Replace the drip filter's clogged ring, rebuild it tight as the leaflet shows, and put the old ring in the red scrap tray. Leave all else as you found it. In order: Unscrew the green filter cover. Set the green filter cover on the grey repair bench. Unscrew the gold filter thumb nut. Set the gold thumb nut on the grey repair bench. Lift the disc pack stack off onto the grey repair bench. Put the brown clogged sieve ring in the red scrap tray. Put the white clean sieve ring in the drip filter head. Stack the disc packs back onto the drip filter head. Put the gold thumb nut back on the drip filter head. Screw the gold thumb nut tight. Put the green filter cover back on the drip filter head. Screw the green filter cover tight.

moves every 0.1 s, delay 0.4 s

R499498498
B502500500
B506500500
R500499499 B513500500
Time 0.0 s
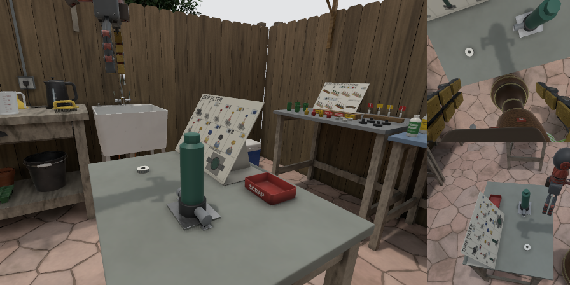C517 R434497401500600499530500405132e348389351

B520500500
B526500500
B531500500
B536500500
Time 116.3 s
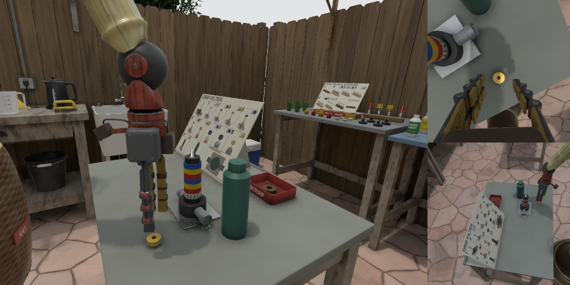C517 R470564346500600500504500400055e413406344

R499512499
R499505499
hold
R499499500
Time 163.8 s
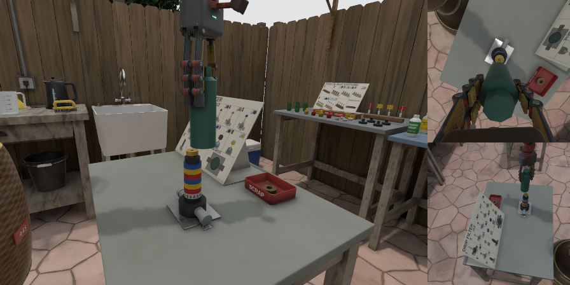C517 R492507372500600499539501592057e399394351

R499499498
R499498499500500500500
hold
R499499499
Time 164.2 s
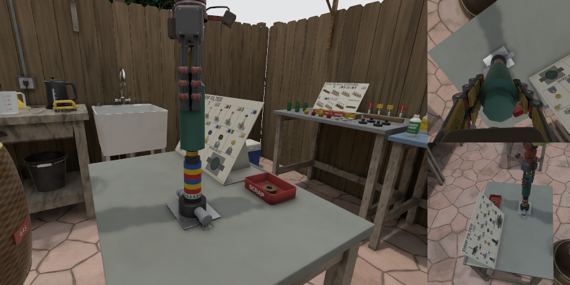C517 R487510376500600500497500600057e396393353

R499508498
R498517498
R498525499
R499528499
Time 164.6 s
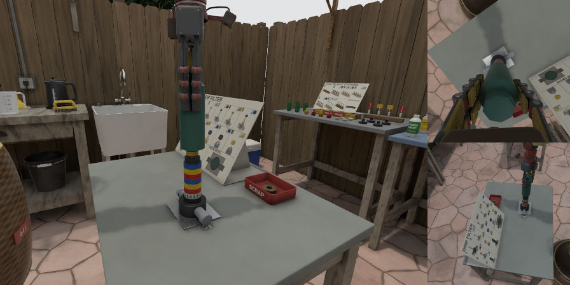C517 R487510376500600500497500600057e396393353

R499530499
R499530499
R499529499
R498529499
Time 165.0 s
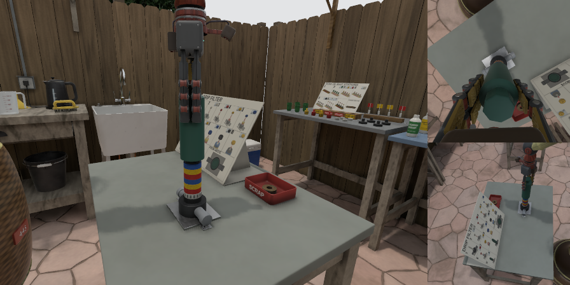C517 R487518376500600500497500600057e398394353

R499527499
R499524499
R499518499
R499512499
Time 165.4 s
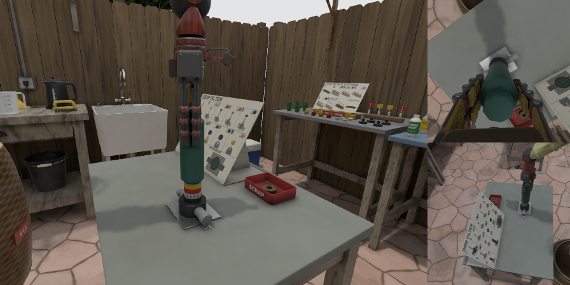C517 R487532376499600500497500600057e404399355

R499505499
hold
hold
hold
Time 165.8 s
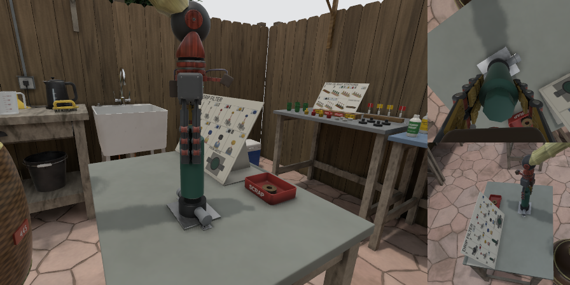C517 R487542376500600500497500600057e409403356

R499499499500508500500
R499500499500518500500
R499500499500535500500
R499500499500548500500
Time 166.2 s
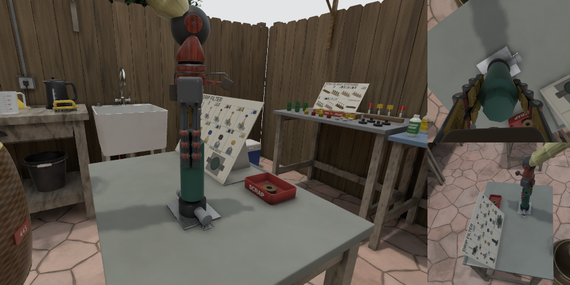C517 R487543376500600500497500600057e410404356

R499500499500556500500
R499500499500557500500
R499500499500558500500
R498500499500558500500
